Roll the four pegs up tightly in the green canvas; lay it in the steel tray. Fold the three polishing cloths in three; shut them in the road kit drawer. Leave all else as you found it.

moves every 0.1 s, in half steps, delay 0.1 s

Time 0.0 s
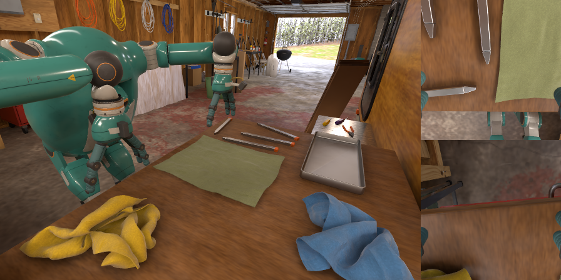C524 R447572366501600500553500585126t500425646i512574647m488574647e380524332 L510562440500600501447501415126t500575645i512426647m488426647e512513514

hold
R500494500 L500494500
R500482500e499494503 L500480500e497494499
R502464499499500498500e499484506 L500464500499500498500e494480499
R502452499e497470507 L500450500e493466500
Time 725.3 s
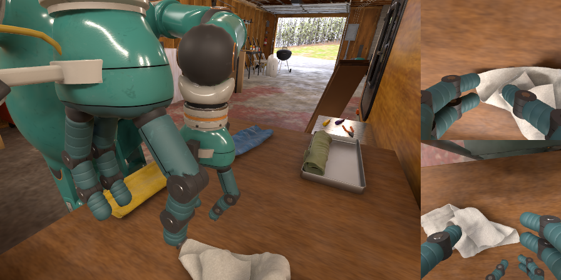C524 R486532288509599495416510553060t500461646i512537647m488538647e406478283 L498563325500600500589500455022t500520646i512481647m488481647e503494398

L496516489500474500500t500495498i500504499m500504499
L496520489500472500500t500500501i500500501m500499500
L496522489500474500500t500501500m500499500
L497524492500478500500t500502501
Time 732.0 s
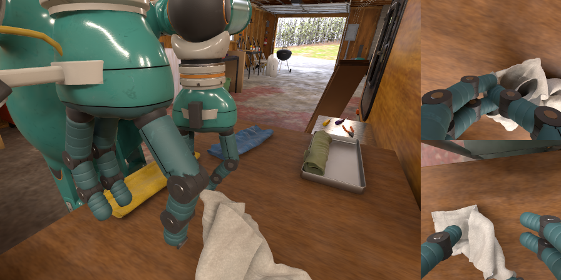C524 R486532288509599495416510553060t500461646i512537647m488538647e406478283 L500549325508600495596491473000t500505645i512498646m488502644e507486401

L515438507497510492500
L515436507497510492500
L515438507497510492500
L515440507497510492500
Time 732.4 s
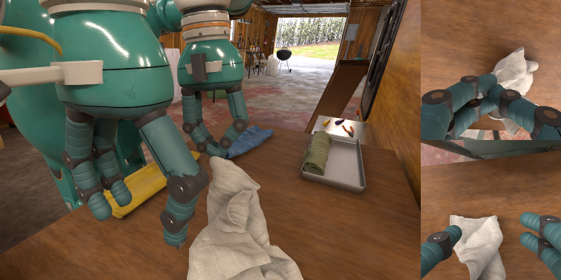C524 R486532288509599495416510553060t500461646i512537647m488538647e406478283 L503536327513599492593485467000t500505645i512498646m488502644e511477404

L512448508497508492500
L510454506498506493500
L509464505498506496500
L507474504498504496500
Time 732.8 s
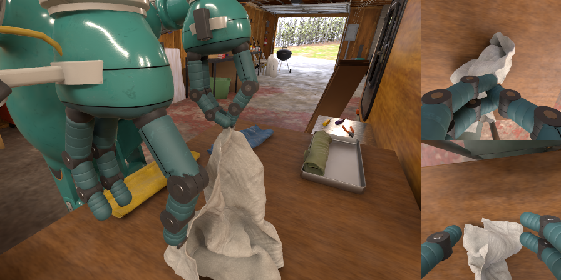C524 R486532288509599495416510553060t500461646i512537647m488538647e406478283 L506525328519598489590478462000t500505645i512498646m488502644e513470407

L504488501
hold
hold
hold
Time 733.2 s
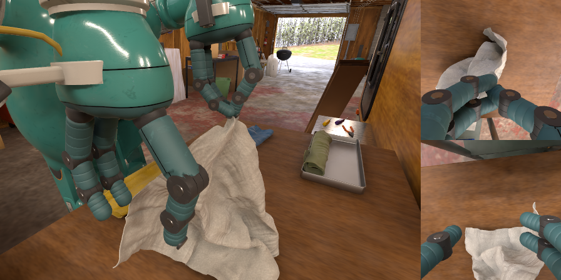C524 R486532288509599495416510553060t500461646i512537647m488538647e406478283 L507521328520597487589476461000t500505645i512498646m488502644e513468408

hold
hold
hold
hold
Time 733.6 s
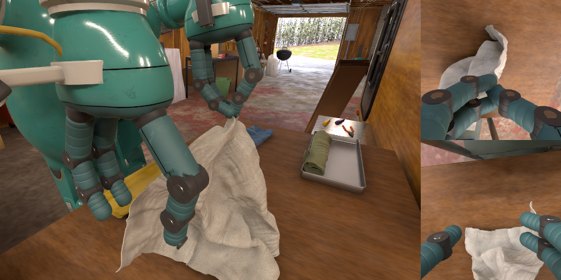C524 R486532288509599495416510553060t500461646i512537647m488538647e406478283 L507521328520597487589476461000t500505645i512498646m488502644e513468408

hold
hold
hold
hold
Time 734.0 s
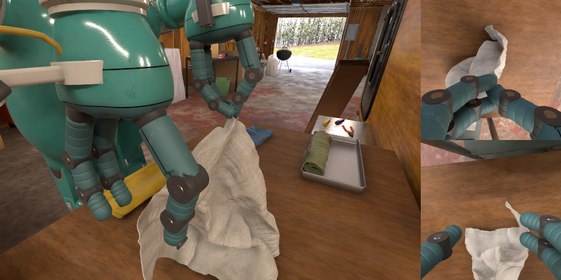C524 R486532288509599495416510553060t500461646i512537647m488538647e406478283 L507521328520597487589476461000t500505645i512498646m488502644e513468408

hold
hold
hold
hold
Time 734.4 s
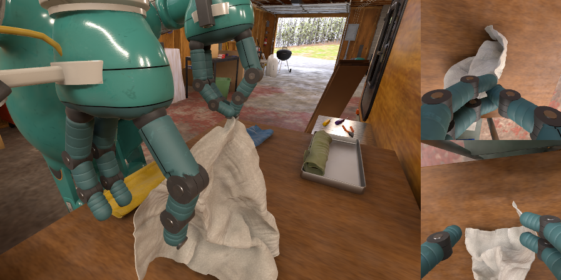C524 R486532288509599495416510553060t500461646i512537647m488538647e406478283 L507521328520597487589476461000t500505645i512498646m488502644e513468408

hold
hold
hold
hold
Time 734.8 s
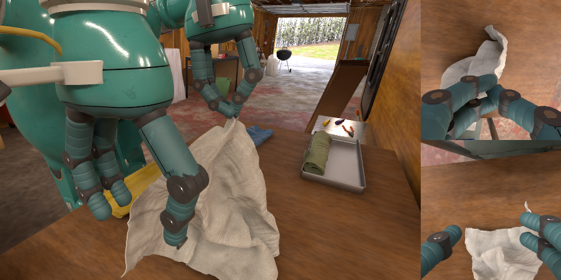C524 R486532288509599495416510553060t500461646i512537647m488538647e406478283 L507521328520597487589476461000t500505645i512498646m488502644e513468408

hold
hold
hold
hold
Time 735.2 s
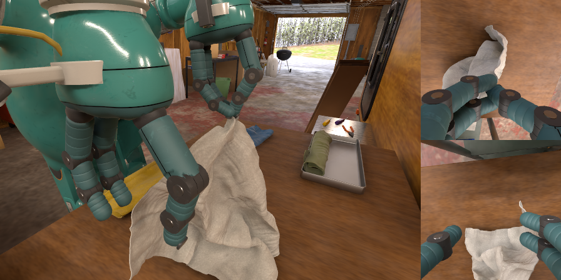C524 R486532288509599495416510553060t500461646i512538647m488538647e406478283 L507521328520597487589476461000t500505645i512498646m488502644e513468408

hold
hold
hold
hold
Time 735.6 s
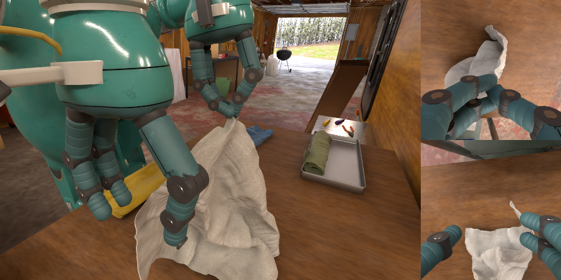C524 R486532288509599495416510553060t500461646i512537647m488538647e406478283 L507521328520597487589476461000t500505645i512498646m488502644e513468408

hold
L496506510500502500500
L493514520502502501500
L491522532502502504500
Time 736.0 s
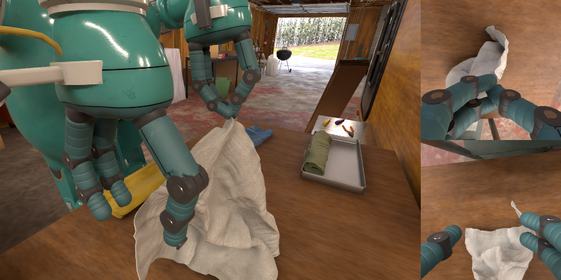C524 R486532288509599495416510553060t500461646i512537647m488538647e406478283 L507522329520597487589476460000t500505645i512498646m488502644e513468409

L488528538503502505500
L487532542505502504500
L487534542505504504500
L490534542503502505500
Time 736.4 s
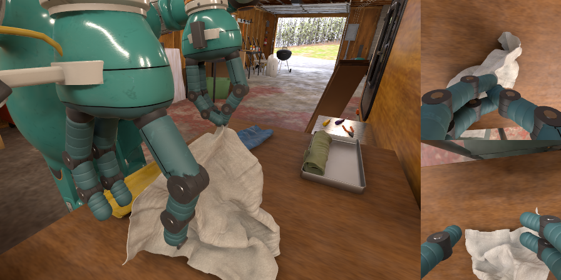C524 R486532288509599495416510553060t500461646i512537647m488538647e406478283 L504528338517598489589480458000t500505645i512498646m488502644e518471414

L493532542503502505500
L496532539503504503500
L498532536503504503500
L500530537505502504500
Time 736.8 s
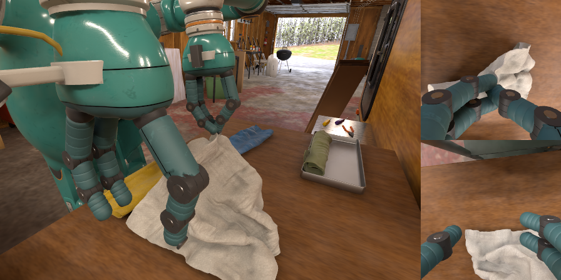C524 R486532288509599495416510553060t500461646i512537647m488538647e406478283 L502535346514599491588483456000t500505645i512498646m488502644e523474420

L503530537505502504500
L503530537502504504500
L503532537502504504500
L504532538503504503500
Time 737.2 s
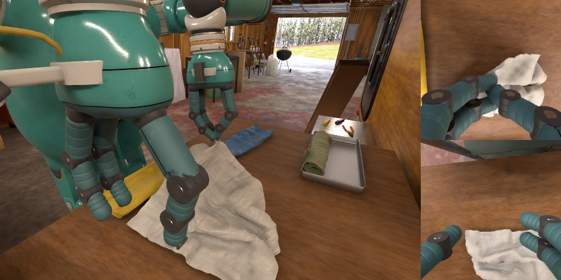C524 R486532288509599495416510553060t500461646i512537647m488538647e406478283 L502542355511599493587487453000t500505645i512498646m488502644e527478426

L505532536505504504500
L507530535
L508530536503502503500
L511530536503504503500
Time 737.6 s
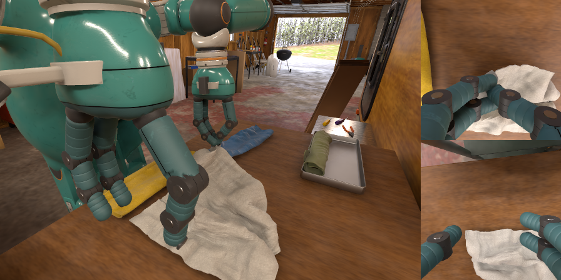C524 R486532288509599495416510553060t500461646i512537647m488538647e406478283 L504549363509599495587490451000t500505645i512498646m488502644e530482432

L514532536503504505500
L515534537503504505500
L517534541503502505500
L519534543503502505500
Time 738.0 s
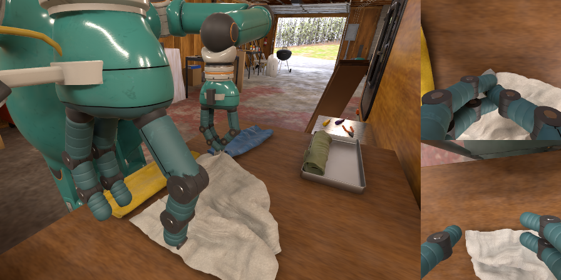C524 R486532288509599495416510553060t500461646i512537647m488538647e406478283 L506555370505600496586494449000t500505645i512498646m488502644e533486440

L519534543505502504500
L518534540505502504500
L517528536503502505500
L513522527502502504500
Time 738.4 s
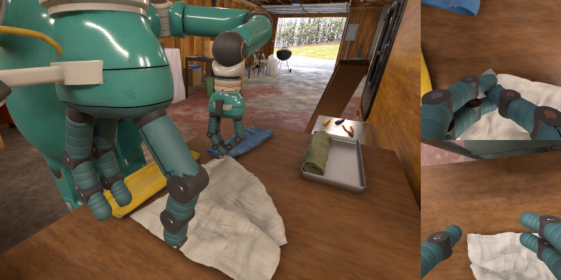C524 R486532288509599495416510553060t500461646i512537647m488538647e406478283 L510563380502600499585498448000t500505645i512498646m488502644e535490448

L510516519502502501500
L505508510
L503502503
hold
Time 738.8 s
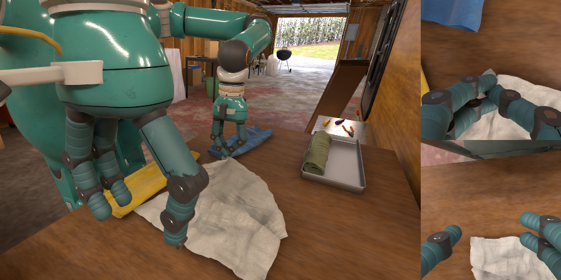C524 R486532288509599495416510553060t500461646i512537647m488538647e406478283 L512566384500600500584500446000t500505645i512498646m488502644e536492453

hold
R498504514t500504500i500496500m500496500
R498510530502500501500t500505500i500495500m500495500
R494516543t500505500i500495500m500495500
R494522553503500503500t500501500i500499500m500499500
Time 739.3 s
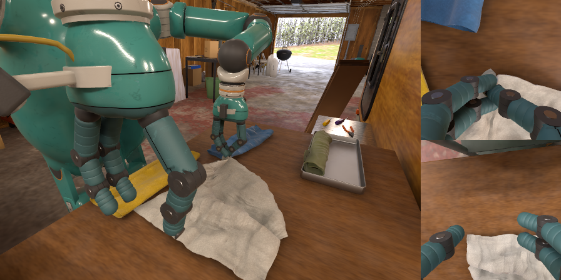C524 R485533292508600495416509553053t500464646i512534647m488535647e407479283 L512566384500600500585500447000t500505645i512498646m488502644e536492453

R494524559502498504500t500508498i500494499m500494499
R491526562502498504500t500503500i500497500m500497500
R490526560503500503500t500508499i500494499m500494499
R490528557503500503500t500502500i500497500m500497500
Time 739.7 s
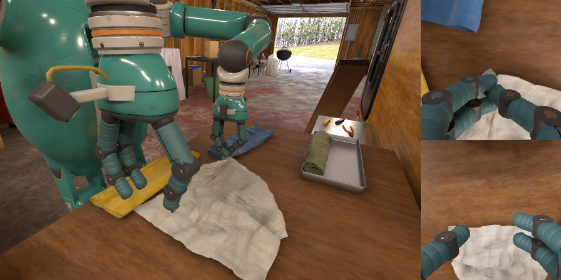C524 R483539305506600496415507553044t500470645i512530646m488530646e409481283 L512566384500600500585500447000t500505645i512498646m488502644e536492453

R490530555502500504500t500504500i500495500m500490500
R490530555502502504500t500504501m500496501
R488532556i500496500m500496500
R485536556502502501500t500504500i500496500m500496500
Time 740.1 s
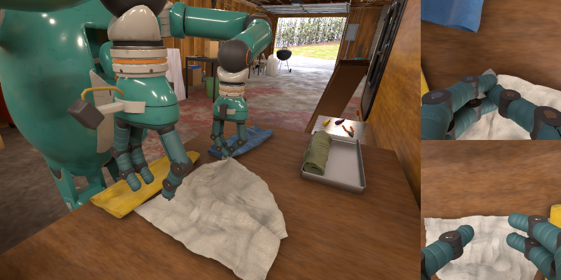C524 R481545318503600498416504554033t500475645i512525646m488524647e413485284 L512566384500600500585500447000t500505645i512498646m488502644e536492453

R485540556503502503500t500504500i500496500
R485540556503502503500t500506498i500497499m500496499
R487538555t500513495i500491497m500490497e523520507
R488536550502502501500t500502500i500498500m500498500e522518508
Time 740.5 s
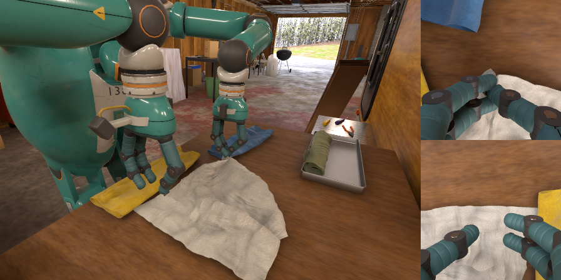C524 R478554330502600499416502555022t500481645i512521646m488519646e417490285 L512566384500600500585500447000t500505645i512498646m488502644e536492453

R489532543502502501500t500496502i500501501m500502501
R488530538i500503502
R489526531502500501500
R493516523
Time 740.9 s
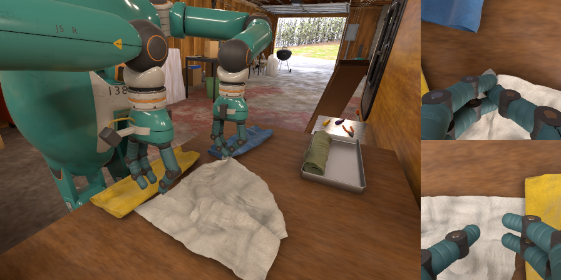C524 R476560338501600499417501556022t500480645i512519646m488518646e421495287 L512566384500600500585500447000t500505645i512498646m488502644e536491453

R498508511502500501500m500501500
hold
hold
hold
R499506502500504500500
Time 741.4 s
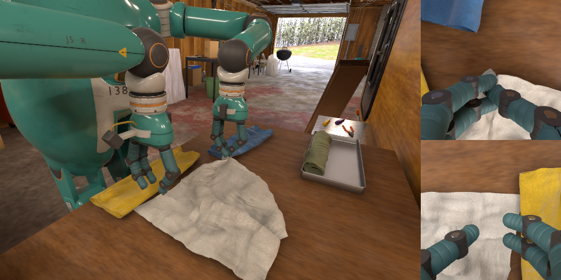C524 R475563341500600500417500556024t500479646i512520647m488520646e423497288 L512566384500600500585500447000t500505645i512498646m488502644e536492453

R496512505
R495518506500506500500
R495522506500506500500
R495524506500506500500
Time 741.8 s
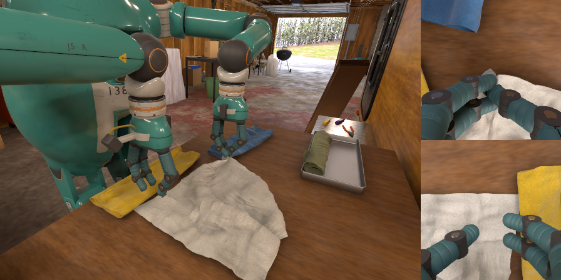C524 R474565342500600500419500559024t500479646i512520647m488520646e423498288 L512566384500600500585500447000t500505645i512498646m488502644e536492453

R495526506500506500500
R496526505
R497524503
R497526500
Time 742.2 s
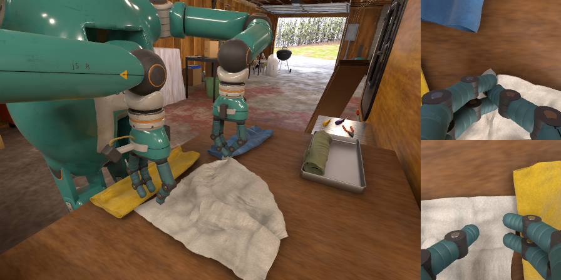C524 R473571343500600500421500562024t500479646i512520647m488520646e423502289 L512566384500600500585500447000t500505645i512498646m488502644e536492453

R497526500
R500522500
R500516500
R500510500
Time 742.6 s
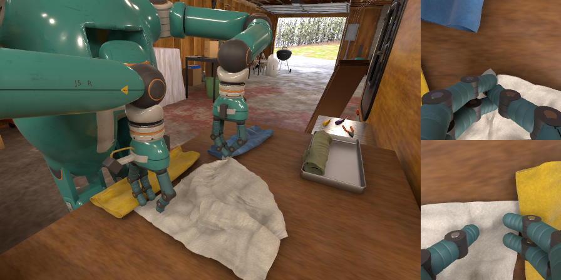C524 R473576343500600500421500562024t500479646i512520647m488520646e423505289 L512566384500600500585500447000t500505645i512498646m488502644e536492453

hold
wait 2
R500500500
R500504500
R500506500
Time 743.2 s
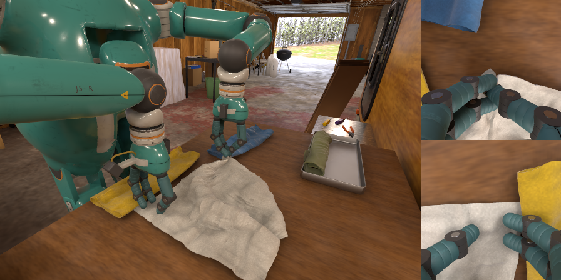C524 R473577343500600500421500562024t500479646i512520647m488520646e423506289 L512566384500600500585500447000t500505645i512498646m488502644e536492453

R500508500
R500506500
R500506500
R500508500t500505500i500495500m500496500
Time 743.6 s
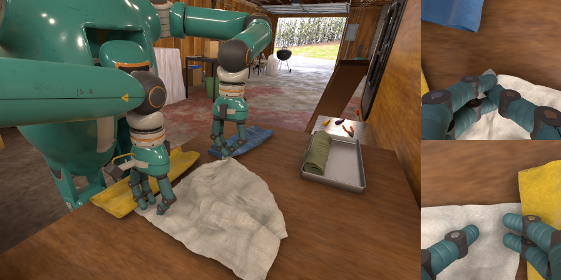C524 R473578343500600500421500561024t500479646i512520646m488520646e423506289 L512566384500600500585500447000t500505645i512498646m488502644e536491453

hold
Rt500505500m500496500
R497506500t500505500i500496500m500496500
R497506500t500505500i500496501m500496501
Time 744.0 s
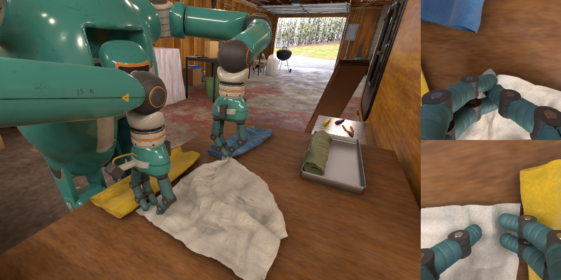C524 R473578343501600500421500562016t500483646i512516646m488516646e423506290 L512567384500600500585500447000t500505645i512498646m488502644e536492453

Rt500506500i500496501m500496501
Rt500506500i500495500m500495500
Rt500506500i500495500m500495500
Rt500506500i500495500m500495500
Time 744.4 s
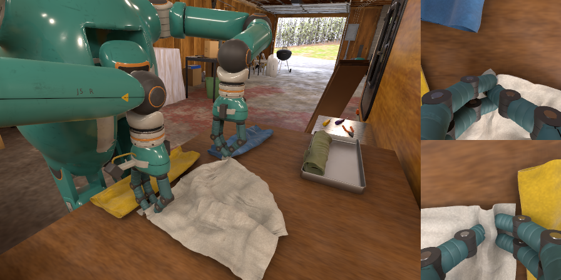C524 R473578344501600500421500561005t500489646i512510646m488511647e423506289 L512567384500600500585500447000t500505645i512498646m488502644e536492453

R498506499t500506499i500495500m500495500
Rt500506499i500495500m500495500
R497506500t500506499i500495500m500495500
Rt500502499i500495500m500494500
Ri500494499m500493499
